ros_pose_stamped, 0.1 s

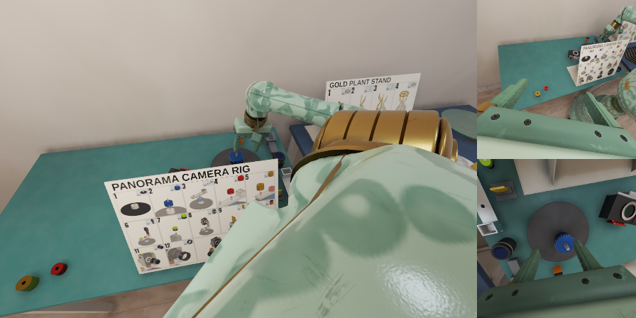R 331 -445 146, 14 10 -99, 66 74 16, 66. L 490 311 424, 23 -73 -65, -96 -29 -2, 110. Base. Head -54 50. Camera 90 -62 633, 37 -52 -77, -81 -58 0
right_pose: {position: {x: 0.3307, y: -0.4450, z: 0.1464}, orientation: {x: 0.356, y: 0.931, z: 0.070, w: 0.046}}
right_gripper: {position: 0.0657}
left_pose: {position: {x: 0.4899, y: 0.3110, z: 0.4242}, orientation: {x: 0.725, y: -0.547, z: 0.342, w: 0.242}}
left_gripper: {position: 0.1100}
base: {forward: 0.0000, left: 0.0000, turn_left: 0.000}
head: {pan: -0.948, tilt: 0.881}

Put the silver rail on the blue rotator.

right_pose: {position: {x: 0.3100, y: -0.4477, z: 0.1449}, orientation: {x: 0.159, y: 0.981, z: 0.075, w: 0.081}}
left_pose: {position: {x: 0.4899, y: 0.3110, z: 0.4241}, orientation: {x: 0.725, y: -0.547, z: 0.342, w: 0.242}}
base: {forward: 0.0000, left: -0.0001, turn_left: 0.000}
